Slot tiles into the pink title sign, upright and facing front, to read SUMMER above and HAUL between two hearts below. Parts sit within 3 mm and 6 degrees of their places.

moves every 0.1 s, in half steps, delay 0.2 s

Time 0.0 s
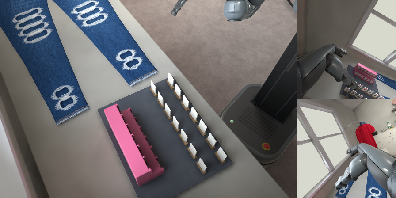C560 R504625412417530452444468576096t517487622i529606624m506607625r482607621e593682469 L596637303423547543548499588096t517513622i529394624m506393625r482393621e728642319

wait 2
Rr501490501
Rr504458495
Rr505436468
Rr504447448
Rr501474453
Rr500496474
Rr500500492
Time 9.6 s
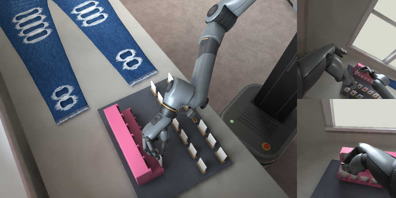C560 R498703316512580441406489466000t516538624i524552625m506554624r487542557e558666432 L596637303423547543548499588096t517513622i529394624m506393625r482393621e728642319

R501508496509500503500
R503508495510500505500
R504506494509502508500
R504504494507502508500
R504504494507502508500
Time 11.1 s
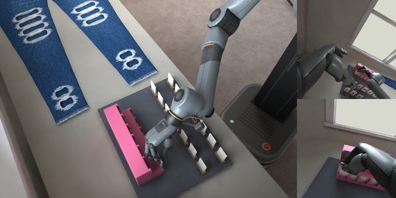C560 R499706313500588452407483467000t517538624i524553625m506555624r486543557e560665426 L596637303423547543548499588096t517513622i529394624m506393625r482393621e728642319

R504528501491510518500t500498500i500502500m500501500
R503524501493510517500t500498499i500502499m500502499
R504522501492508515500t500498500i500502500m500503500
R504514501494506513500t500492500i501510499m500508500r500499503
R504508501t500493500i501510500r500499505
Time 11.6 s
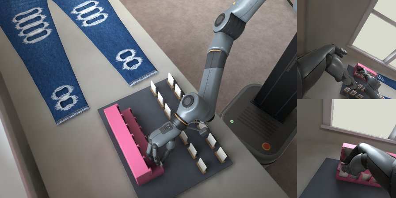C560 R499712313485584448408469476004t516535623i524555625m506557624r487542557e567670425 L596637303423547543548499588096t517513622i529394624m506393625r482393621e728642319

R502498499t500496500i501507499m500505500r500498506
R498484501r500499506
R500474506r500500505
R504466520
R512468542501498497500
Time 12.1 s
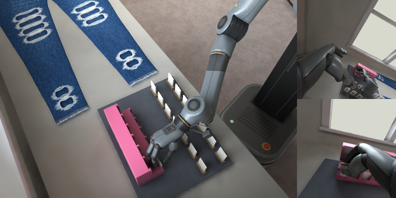C560 R499712313480582446409464479019t516529624i525564624m506564624r487540564e568671426 L596637303423547543548499588096t517513622i529394624m506393625r482393621e728642319

R518480570503496495500r500500501e493516582
R523490585504494494500e495512596
R525496591504494494500e498508597
R523498591504494492500e500500597
R523500591506494492500
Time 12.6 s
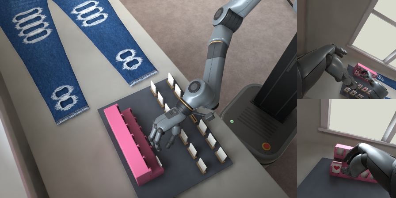C560 R504706329484584448409468475018t516529624i525564624m506564624r487540567e567675447 L596637303423547543548499588096t517513622i529394624m506393625r482393621e728642319

R522498589506494492500
R523500591506492492500
R523500591505492490500
R523500591505492490500e500462592
R522502589506494492500e504456589
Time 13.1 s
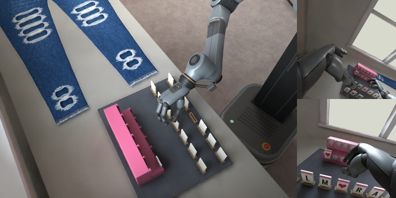C560 R510706354493587451408475468018t516529624i525564624m506564624r487540567e569671472 L596637303423547543548499588096t517513622i529394624m506393625r482393621e728642319

R522504589506494494500e511452585
R524504587504494492500e518452581
R521504586504496494500e520452575
R519506574503496495500
R514506556
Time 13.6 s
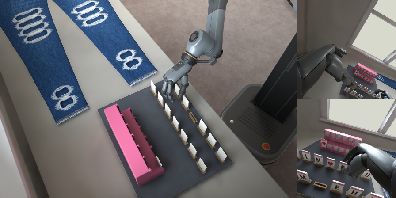C560 R517706378502589455409483462018t516529624i525564624m506564624r487540567e572659494 L596637303423547543548499588096t517513622i529394624m506393625r482393621e728642319

R510506539
R505506522502500499500
R501506510
R501504504
hold
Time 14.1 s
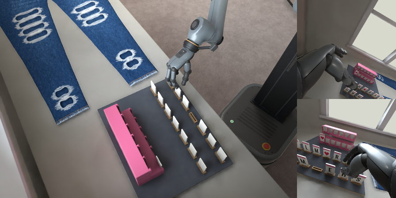C560 R520708389504590456409485461018t516529624i525564624m506564624r487540567e576654502 L596637303423547543548499588096t517513622i529394624m506393625r482393621e728642319

hold
R498514501t500502500i500499500m500498500
R496528501t500505500i500496500m500495500
R496534501
R498532501t500505500i500496500m500495500
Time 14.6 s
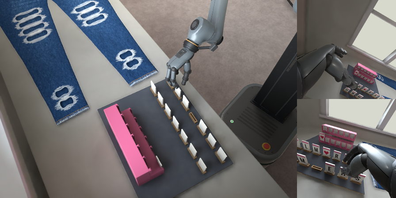C560 R520710390505590456409485461017t516530624i525564624m506563624r487540567e577655501 L596637303423547543548499588096t517513622i529394624m506393625r482393621e728642319

R500524500t500505500i500496500m500495500
R502514499i500496500m500495500
Rt500505500i500496500m500495500
R500500500t500505500i500495500m500495500
R500492500t501500500i500495500m500500499
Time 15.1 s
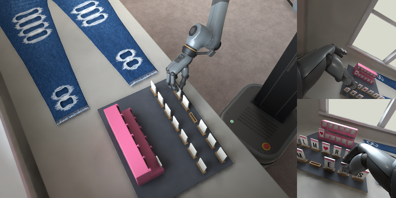C560 R520717390505590456409485461003t516537624i524557625m506556625r487540567e579658499 L596637303423547543548499588096t517513622i529394624m506393625r482393621e728642319

R500482500t501502499i500498500m500498499
R499466498t501508497i500498499m500496498r500500499
R496450493499500498500t501515495i500497498m500493497r500500497e473470509
R487438473497500499500t501517494i500494497m500492496e457470497
R478434450495500497500r500500497e448482477
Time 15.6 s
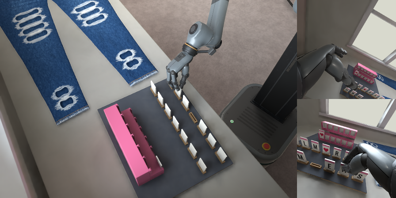C560 R520711389505590456409485461000t517538624i524555625m506554625r487540566e576655501 L596637303423547543548499588096t517513622i529394624m506393625r482393621e728642319

R470444434494500496500t502514495i499492497r500500497e447498458
R467454422494500496500e447510446
R465468419493502498500r500500497e452518436
R465474417492502496500e456520430
R464482415492500496500m500493497r500500497e463522424
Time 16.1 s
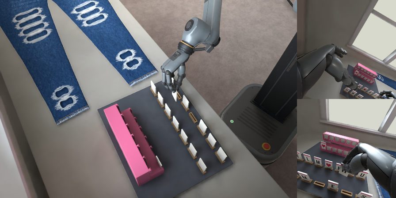C560 R513697374507587452409486461000t516539623i524556625m506554625r487540562e562655489 L596637303423547543548499588096t517513622i529394624m506393625r482393621e728642319

R464488413492500496500e468524420
R464494413492502496500e474522418
R464498415492502496500r500501498e477518415
R464502413492502496500e483514413
R464506413493502498500e486510410
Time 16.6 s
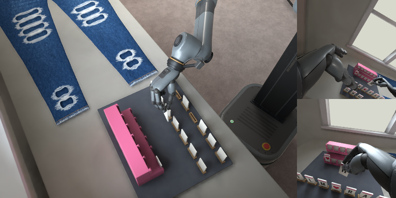C560 R503693350510583446408488463000t516539623i524556625m506554625r487540558e554660468 L596637303423547543548499588096t517513622i529394624m506393625r482393621e728642319

R465512419493500498500r500502499
R468518428
R476520445
R486520464498502501500
R493516483
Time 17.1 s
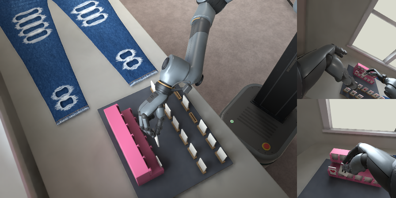C560 R494696329513580442408488464000t516539623i524556625m506554625r486543556e551660446 L596637303423547543548499588096t517513622i529394624m506393625r482393621e728642319

R496512493
hold
R500504500
hold
hold
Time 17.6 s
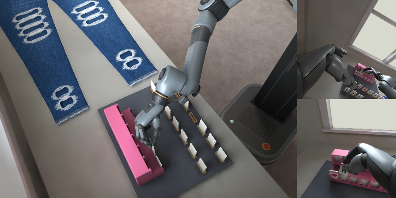C560 R493699325512580441407488465000t516539623i524556625m506554625r486543556e552661442 L596637303423547543548499588096t517513622i529394624m506393625r482393621e728642319

hold
R501500504499494504500
R504502507500482513500
R506506506500480513500
R503508503500488506500
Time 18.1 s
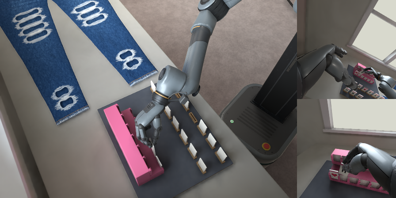C560 R493699325512581442410484459000t516539623i524556625m506554625r486543556e551661444 L596637303423547543548499588096t517513622i529394624m506393625r482393621e728642319

R498508501
R496504501
R494504502
R496504499503500501500
R499506498506500504500
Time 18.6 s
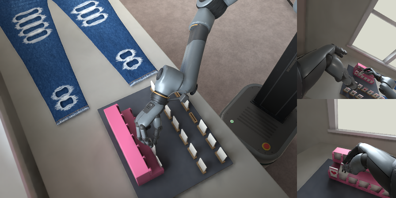C560 R493701326513581443413482455000t516539623i524556625m506554625r486543556e550660444 L596637303423547543548499588096t517513622i529394624m506393625r482393621e728642319

R503506495510500505500
R504506492510502505500
R504506492508502506500
R504506494507502508500
R504504494505502509500
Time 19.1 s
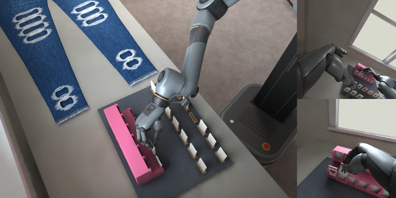C560 R493703325509585448413481454000t517539623i524556625m506554625r486543556e550660441 L596637303423547543548499588096t517513622i529394624m506393625r482393621e728642319

R506506494505502509500
R506506492507502508500
R504504492506502506500
hold
hold
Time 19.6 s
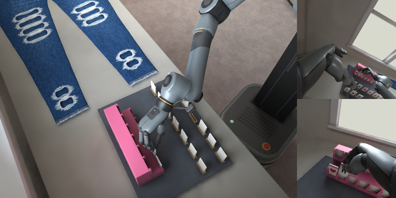C560 R494704323501588453414477454000t517539623i524556625m506554625r486543556e552662439 L596637303423547543548499588096t517513622i529394624m506393625r482393621e728642319

hold
R501512502494504506500t501507498i500496498m500496498
R503522501490508514500t500501500i500499500m500499500
R505528503488508516500t500499500i500501500m500501500
R504526501488508516500t500498500i500502500m500502500
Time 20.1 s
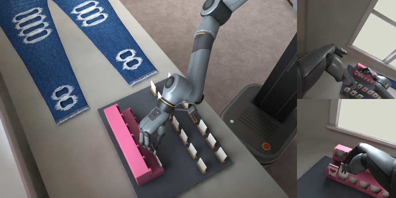C560 R494707323496587450414472458000t516539624i524556625m506554625r486543556e556666438 L596637303423547543548499588096t517513622i529394624m506393625r482393621e728642319

R503524501490508516500t500498500i500502500m500502500
R504520501492508513500t500497500i500503500m500503500e544528486
R503512501t500492500i501507500m500509499r500498504
R503504501t500493500i501505500m500508499r500497506
R498488501r500498507
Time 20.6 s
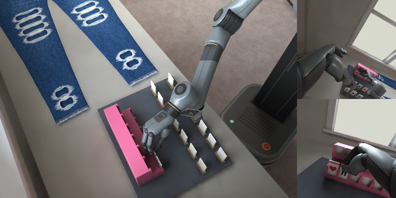C560 R495712323483581445416459466009t516534624i525560625m506559625r486543557e567673435 L596637303423547543548499588096t517513622i529394624m506393625r482393621e728642319

R499478504i500501500m500502500r500499506
R501468516r500500505
R504466532
R506476559503500495500
R511488579505500490500
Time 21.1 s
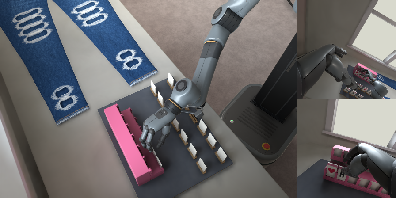C560 R495706327482581445416459466018t516529624i525564625m506565625r487540566e565673441 L596637303423547543548499588096t517513622i529394624m506393625r482393621e728642319

R512498591506498487500
R510500591508498485500e480470595
R509502592508498485500e479462591
R509502592508498485500
R510504591510500484500
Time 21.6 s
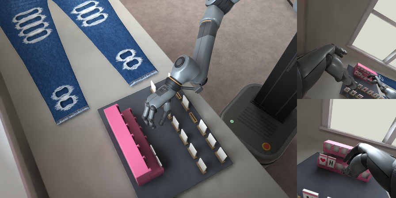C560 R498705350492586449412470463018t516529624i525564625m506565625r487540566e561667465 L596637303423547543548499588096t517513622i529394624m506393625r482393621e728642319

R510504589508500485500
R509508587506498487500
R509508581505498490500
R508508565504500492500
R506508546503500497500
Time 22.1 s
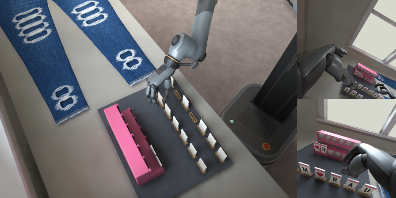C560 R501707373503589455410483461018t516529624i525564625m506565625r487540566e561656485 L596637303423547543548499588096t517513622i529394624m506393625r482393621e728642319

R502508527
R500506515
R500504506
hold
hold
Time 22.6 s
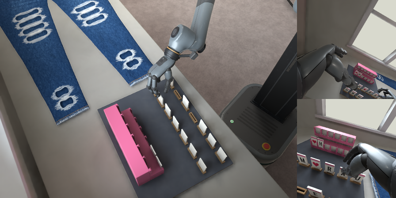C560 R502708381504590456409485460018t516529624i525564625m506565625r487540566e563654491 L596637303423547543548499588096t517513622i529394624m506393625r482393621e728642319

R498516501499500498500t501506500i500495500m500495500
R496530501e499508492
R498534501i499495500m500495500
R500530500t500505500i499494500m500495500
R500524500t500505500i499494500m500495500
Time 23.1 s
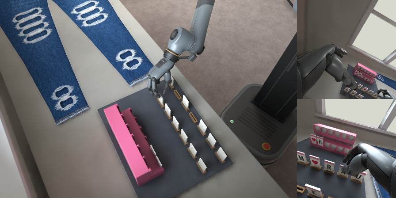C560 R501713381505589456409486460009t517535624i525559625m506560625r487540566e563655489 L596637303423547543548499588096t517513622i529394624m506393625r482393621e728642319

R500514500i499494500m500495500
Rt500503500m500495500
Rt500503499i500497499m500499499
Rt501509497i500495498m500497498r500500498
Rt501515494i499493496m500495496r500500497
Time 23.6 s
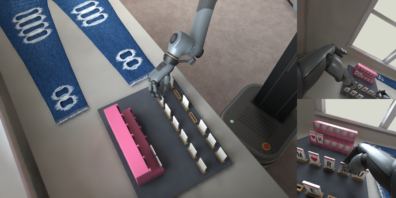C560 R501716381505589455409485461001t517537624i524554626m506555625r487540566e564657488 L596637303423547543548499588096t517513622i529394624m506393625r482393621e728642319

R500494500t501515494i499492497m500494497
R499484498t501515495i499491497m500493497r500500497
R496472487t502514495r500500497
R491464471
R480462445495498497500m500494497r500500497
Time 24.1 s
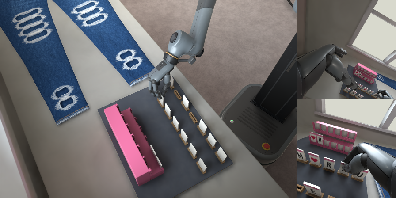C560 R501714380505589456409486461000t517539623i524554625m506555624r487541562e563656488 L596637303423547543548499588096t517513622i529394624m506393625r482393621e728642319

R475464422491498497500
R471466411490498495500
R473468410488498495500i499491496r500501498
R473472410488498495500e470506428
R474476412488498495500e472502425
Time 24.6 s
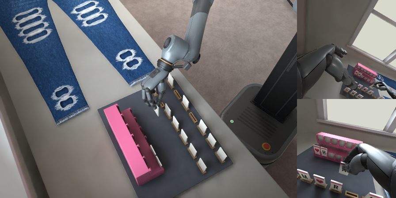C560 R495704360509586449409486460000t517539623i524554625m506554624r487541559e554657474 L596637303423547543548499588096t517513622i529394624m506393625r482393621e728642319

R473476416489500497500r500501498e476500426
R475482424491500497500e484502430
R481488441
R488492458
R492498475
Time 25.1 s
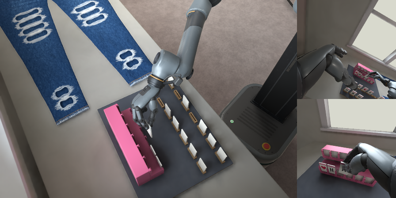C560 R489699338513581442409486460000t517539623i524554625m506554624r486542556e548657455 L596637303423547543548499588096t517513622i529394624m506393625r482393621e728642319

R496500487
hold
hold
hold
hold
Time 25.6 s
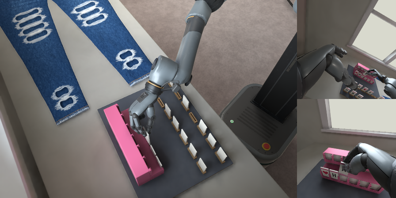C560 R488699335512581442409486460000t517539623i524554625m506554624r486542556e548657451 L596637303423547543548499588096t517513622i529394624m506393625r482393621e728642319

R500500500
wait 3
R501504502498502501500
R503508503
R504512505500504500500
R503510503501504502500
R505512503
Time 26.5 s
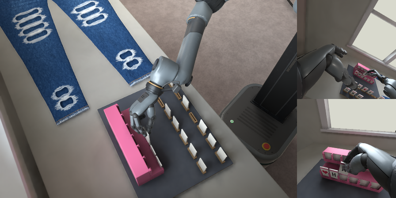C560 R488700335511580441409485462000t517539623i524554625m506554624r486542556e549659451 L596637303423547543548499588096t517513622i529394624m506393625r482393621e728642319

R503510501
R496506501
R494504500
R496504499
R497506499503500501500
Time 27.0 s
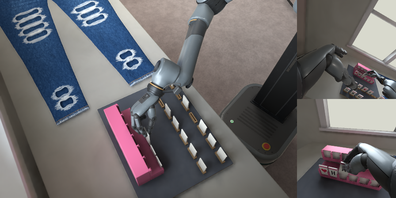C560 R488703336510580441408484463000t517539623i524554625m506554624r486542556e551660451 L596637303423547543548499588096t517513622i529394624m506393625r482393621e728642319

R499506498508500504500
R503506495510500505500
R504508494508502506500
R504506494509502508500
R504506494507502508500
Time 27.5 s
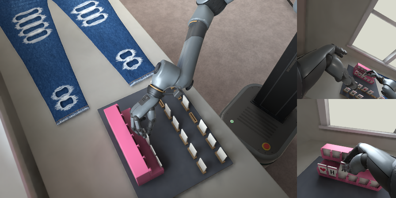C560 R488704335507584446409484462000t517539623i524554625m506554624r486542556e551661449 L596637303423547543548499588096t517513622i529394624m506393625r482393621e728642319

R504504494507502508500
R504506494507502508500
R504504494507502508500
R503504495
hold
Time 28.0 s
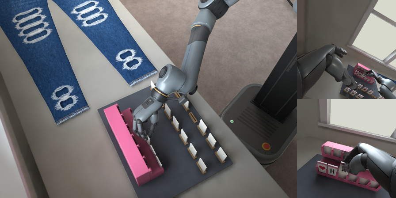C560 R489706334500588452410479463000t517539623i524554625m506554624r486542556e553663446 L596637303423547543548499588096t517513622i529394624m506393625r482393621e728642319

hold
hold
R503520501494508513500t501508497i500495498m500497498
R504540501489514525500t500501500i500499500m500499500
R509542501488512523500t500499500i500501500m500501500
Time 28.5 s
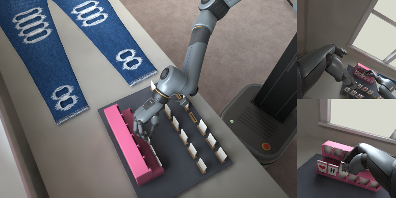C560 R488707333495587451410475465000t517539623i524555625m506555624r486542556e555665445 L596637303423547543548499588096t517513622i529394624m506393625r482393621e728642319

R506526500490508516500t500498500i500501500m500501500
R504514501496504508500t500498500i500502500m500502500
R503506501t500497500i500502500m500502500
R500490500t500492500i501509499m500508499r500499503
R499478503t500491500i501510500m500509500r500498506e489494512
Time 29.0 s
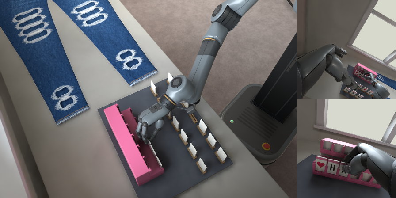C560 R489713333482583447411463473005t517536624i524557625m506558625r486542556e566673442 L596637303423547543548499588096t517513622i529394624m506393625r482393621e728642319

R500468515t500493500i501508500m500507500r500497507e484490528
R502466533i500503500r500499506e484488547
R506476563503498495500t500499500r500500505e484486574
R507488588505496490500
R509494600506494487500
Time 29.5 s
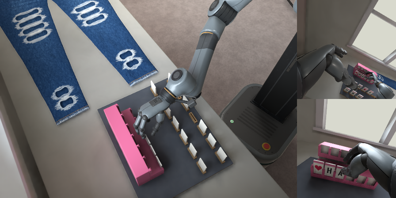C560 R490707340483583447411464472022t517528624i525566625m506566625r487540565e562671452 L596637303423547543548499588096t517513622i529394624m506393625r482393621e728642319

R507496601506494487500
R507498601506494487500
R507500601506494487500e486438593
R507502601508494487500
R507504599508494487500
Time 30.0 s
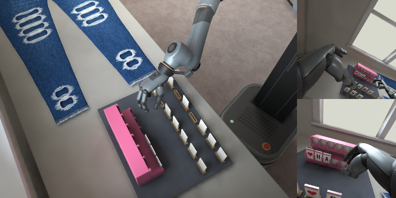C560 R492706367495587451409475466022t517527624i525566625m506566625r487540566e559660478 L596637303423547543548499588096t517513622i529394624m506393625r482393621e728642319

R507504592505494490500
R506506584504496492500
R504506566503498495500
R504506545503498495500
R503508528
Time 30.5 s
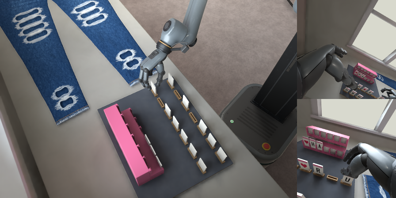C560 R494707390504589455409484461022t517527624i525566625m506566625r487540566e560644496 L596637303423547543548499588096t517513622i529394624m506393625r482393621e728642319

R500506515
R500504506
hold
hold
R497514499t500503500i500497500m500497500
R497526497501500502500t500506500i500495500m500495500
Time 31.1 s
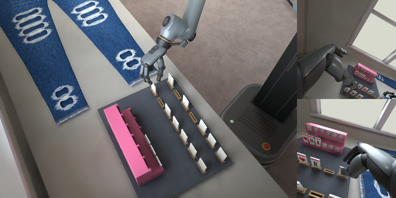C560 R495708395505590456409486460022t517527624i525566625m506566625r487540566e561642498 L596637303423547543548499588096t517513622i529394624m506393625r482393621e728642319

R499532496i499495500m500495500
R501530497t500505500i499494500m500495500
R500524500t500505500i499494500m500495500
R500514500t500504500i499494500m500495500
Rt500505500i499494500m500495500
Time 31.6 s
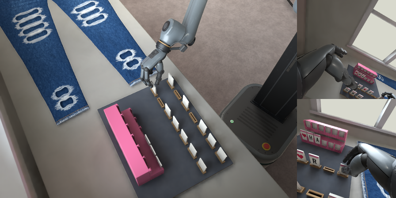C560 R494715394505590456409486460010t517533624i525560625m506560625r487540566e562648495 L596637303423547543548499588096t517513622i529394624m506393625r482393621e728642319

Rt500505500i499494500m500495500
Rt500502500i500497500m500497500
Rt501506498i500496498m500498498
R500494500t501512496i500494497m500496497r500500497
R499484498t502516494i499493496m500495496
